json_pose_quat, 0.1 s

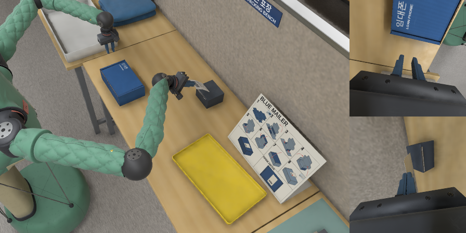R 939 -236 184, 86 0 -50, -50 -1 -86, 0. L 680 248 144, -1 0 -100, -100 -3 1, 22. Base. Camera 285 -1200 1421, 30 53 -79, 87 -49 1
{"right": {"position": [0.939, -0.236, 0.184], "rotation": [0.352, -0.617, 0.610, -0.352], "gripper": 0.000}, "left": {"position": [0.680, 0.248, 0.144], "rotation": [0.005, 0.716, -0.698, -0.005], "gripper": 0.022}, "base": [0.000, 0.000, 0.000]}

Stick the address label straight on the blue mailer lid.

{"right": {"position": [0.917, -0.234, 0.184], "rotation": [0.352, -0.616, 0.610, -0.353]}, "left": {"position": [0.681, 0.248, 0.143]}}
